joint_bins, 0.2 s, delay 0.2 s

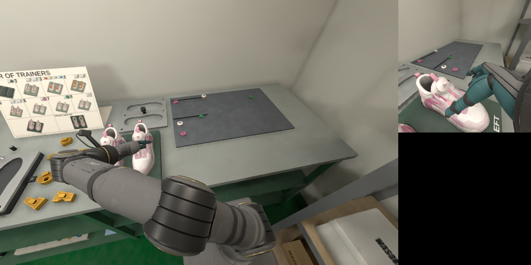R joints -90 30 -34 85 -36 86 169, 391 302 950, 69 1 -73, 2 -100 0, 61, tips 13 -10 103, 13 89 104, 5 37 68. Torso joints 419. Base. Head -12 48. Camera 16 143 1390, 65 -14 -74, -21 -98 0

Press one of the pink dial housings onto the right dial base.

128 126 128 124 127 132 124 192 128 128 128 128 128 128 128 128 128 128 128 128 128 128 128
